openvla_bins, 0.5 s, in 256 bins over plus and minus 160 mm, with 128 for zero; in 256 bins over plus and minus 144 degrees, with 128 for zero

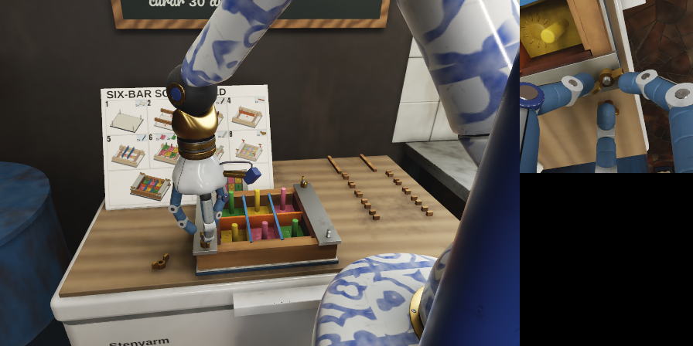R -101 99 616, -1 89 46, -62 36 -70, 26, tips 0 -21 146, 18 10 146, -18 10 146. Base. Camera 1336, 1 -89 -46

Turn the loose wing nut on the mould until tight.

128 129 127 128 81 103 47 128 128 128 128 128 128 128 128 128 128 128 128
